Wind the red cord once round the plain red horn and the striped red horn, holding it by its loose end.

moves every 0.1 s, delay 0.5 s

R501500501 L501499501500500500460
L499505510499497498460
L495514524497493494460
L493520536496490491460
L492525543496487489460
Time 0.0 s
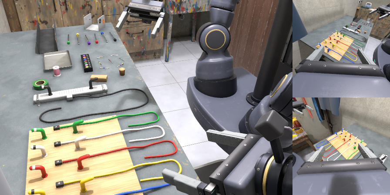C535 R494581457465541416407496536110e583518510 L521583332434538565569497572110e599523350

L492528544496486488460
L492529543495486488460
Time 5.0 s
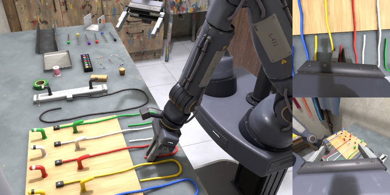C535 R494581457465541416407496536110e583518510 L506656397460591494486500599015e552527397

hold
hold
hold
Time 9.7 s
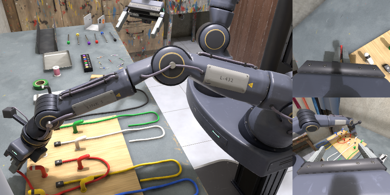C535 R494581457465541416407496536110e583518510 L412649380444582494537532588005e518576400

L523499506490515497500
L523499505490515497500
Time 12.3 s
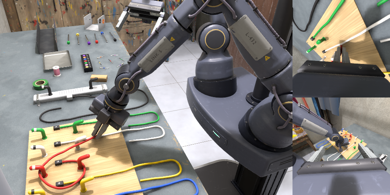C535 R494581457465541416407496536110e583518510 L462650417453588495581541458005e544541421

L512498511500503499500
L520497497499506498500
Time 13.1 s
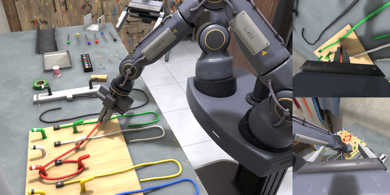C535 R494581457465541416407496537110e583518510 L468649428453588494578538451005e550541430

L520502464495509498500
L515501472497508498500
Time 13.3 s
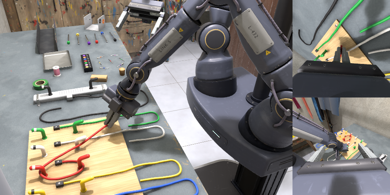C535 R494581457465541416407496536110e583518510 L474649422455589495575535444005e551536424

L509501483498504499500
hold
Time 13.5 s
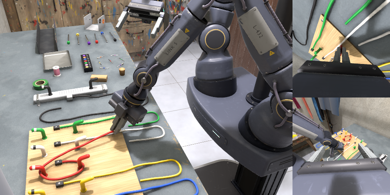C535 R494581457465541416407496536110e583518510 L480649414456590496571532437005e551533417

hold
hold
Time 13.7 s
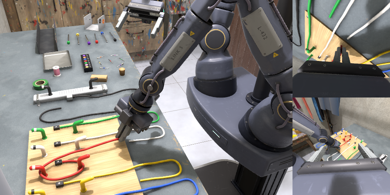C535 R494581457466541416407496536110e583518510 L484650406457590496567528431005e551531411

L501499499500500500521
hold
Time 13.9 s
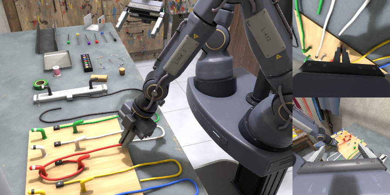C535 R494581457465541416407496536110e583518510 L486650402458591496564527428005e550530406

hold
hold
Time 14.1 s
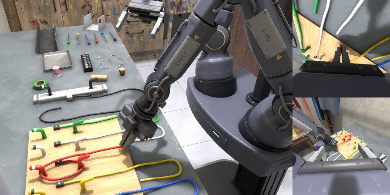C535 R494581457465541416407496536110e583518510 L486650402458591496564526428005e550530407

hold
hold
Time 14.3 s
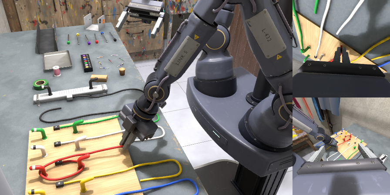C535 R494581457465541416407496536110e583518510 L486650402458591496564526427005e550530407

L501497500501499500500
L504484500502496500500
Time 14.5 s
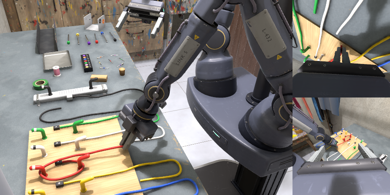C535 R494581457465541416407496536110e583518510 L486651402458591496563526427015e550530406

L508468500504491500534
L514457501506487501500
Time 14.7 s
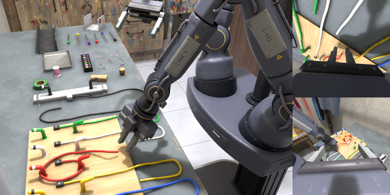C535 R494581457465541416407496536110e583518510 L486650402458591496564526427026e551530406

L519455502507485501500
L521456502507484501500
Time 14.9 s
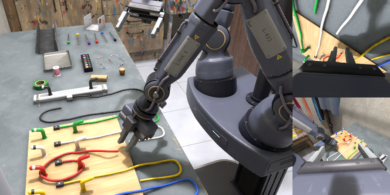C535 R494581457465541416407496536110e583518510 L486650402458591496564526428026e551529406

L523458502508483501500e548482498
L525462502508483501500e547486496
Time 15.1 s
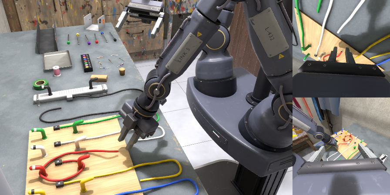C535 R494581457466541416407496536110e583518510 L487644402458591496568528432026e556526406

L523467502507484500500
L514481501504490500500
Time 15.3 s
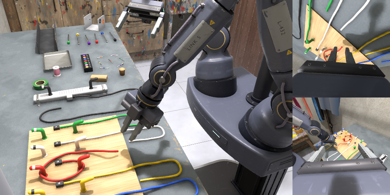C535 R494581457466541416407496536110e583518510 L491634402458591496575532442028e566521406

hold
hold
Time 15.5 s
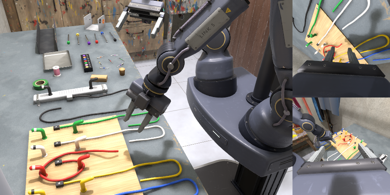C535 R494581457466541416407496536110e582518510 L496625403458590496581536453057e576517406

hold
L501499500
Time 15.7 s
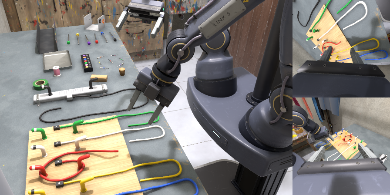C535 R494581457466541416407496536110e582518510 L501618404458591496586538465060e586514405

hold
hold
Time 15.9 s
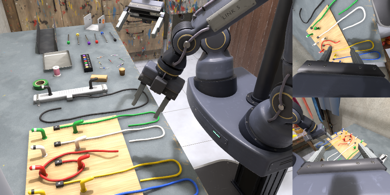C535 R494581457465541416407496536110e583518510 L502617404458591496587539469060e588514405

hold
hold
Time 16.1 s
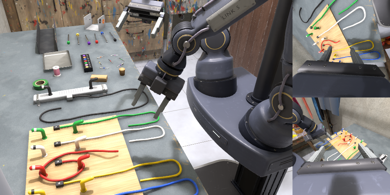C535 R494581457465541416407496536110e583518510 L502617404458591496587539469060e588514405

hold
hold
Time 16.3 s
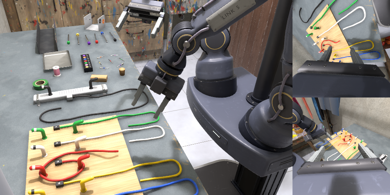C535 R494581457465541416407496536110e583518510 L502616404458591496587539469060e588514405

hold
hold
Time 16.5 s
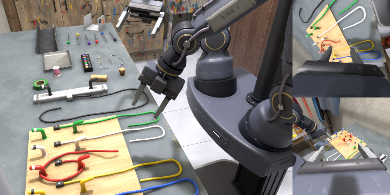C535 R494581457465541416407496536110e583518510 L502617404458591496587539469060e588514405

hold
hold
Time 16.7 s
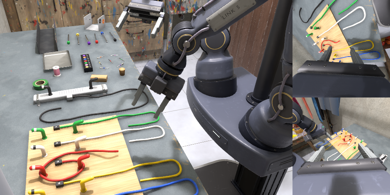C535 R494581457465541416407496536110e583518510 L502617404458591496587539469060e588514405

hold
hold
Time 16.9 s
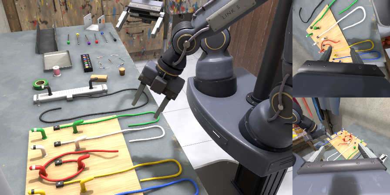C535 R494581457465541416407496536110e583518510 L502617404458591496587539468060e588514405

hold
hold
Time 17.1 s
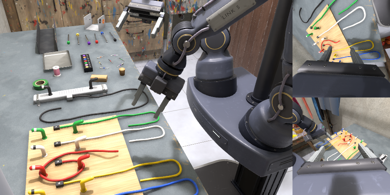C535 R494581457465541416407496536110e583518510 L502617404458591496587539468060e588514405

done
